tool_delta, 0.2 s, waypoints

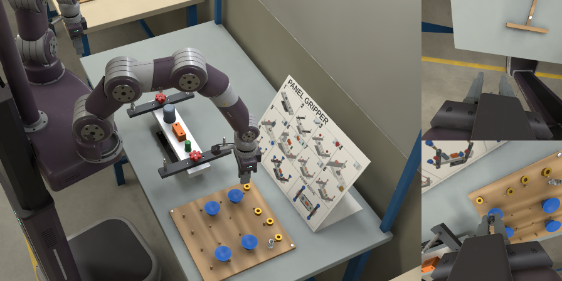R 106 1337 1045, 1 100 -1, 21 -1 -98, 15. L -491 1281 1614, 0 100 0, 39 0 -92, 37. Base. Camera 1448, 0 74 67, 100 0 0

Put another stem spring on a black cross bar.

R492454477501499485485 L500500500500500500500 B500500500
